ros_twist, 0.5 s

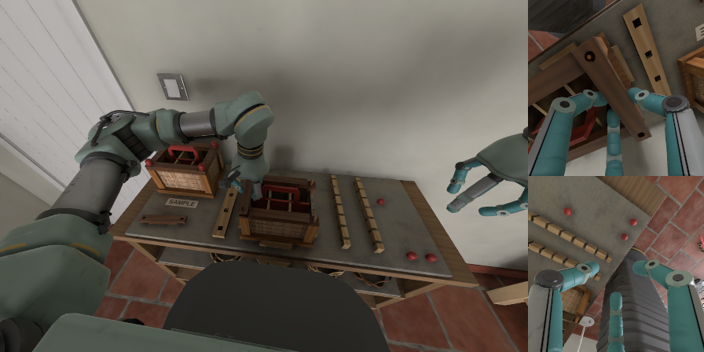R 376 -377 264, 0 0 -100, -100 -2 0, 51, tips 0 -34 147, 29 17 147, -29 17 147. L 431 92 161, 4 6 -100, -2 100 6, 25, tips 0 26 147, 15 -11 144, -12 -11 145. Base. Camera 106 9 564, 69 9 -72, 13 -99 0

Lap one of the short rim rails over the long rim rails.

right_twist: {linear: {x: 0.000, y: 0.000, z: 0.000}, angular: {x: 0.00, y: 0.00, z: 0.00}}
right_gripper: {position: 0.052}
right_thumb: {thumb_x: 0.000, thumb_y: 0.000, thumb_z: 0.000}
right_index: {index_x: 0.000, index_y: 0.000, index_z: 0.000}
right_middle: {middle_x: 0.000, middle_y: 0.000, middle_z: 0.000}
left_twist: {linear: {x: -0.006, y: 0.000, z: -0.010}, angular: {x: 0.01, y: 0.01, z: 0.00}}
left_gripper: {position: 0.010}
left_thumb: {thumb_x: 0.000, thumb_y: 0.000, thumb_z: 0.000}
left_index: {index_x: -0.002, index_y: -0.002, index_z: 0.000}
left_middle: {middle_x: -0.001, middle_y: 0.003, middle_z: 0.000}
cmd_vel: {linear: {x: 0.000, y: 0.000}, angular: {z: 0.000}}
